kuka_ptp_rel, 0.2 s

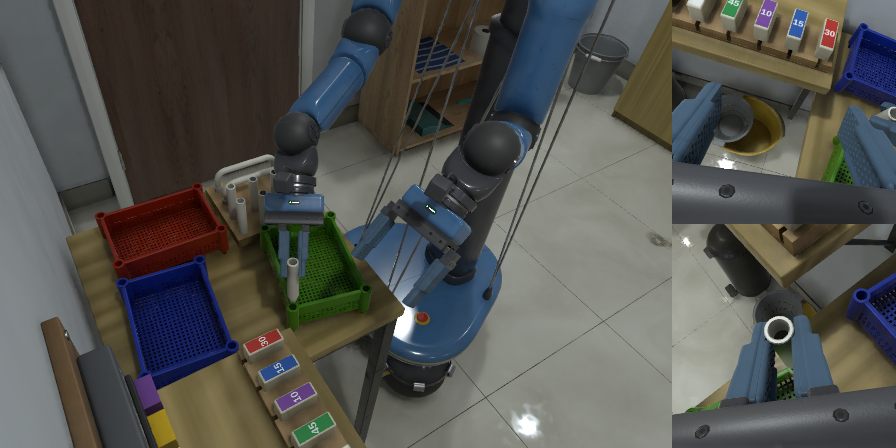R joints -40 34 55 27 -45 144, 575 295 918, 32 69 -64, 91 -42 0, 18. L joints 35 -4 127 17 -76 161, 491 427 1016, 75 17 -64, 22 -97 0, 94. Torso joints 716. Base. Camera 790 786 1582, -35 -60 -72, -89 45 6

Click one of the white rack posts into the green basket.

R: PTP_REL {A1 0.03, A2 -0.17, A3 -0.48, A4 0.44, A5 0.87, A6 -0.68}
R: GRIP(0.4)
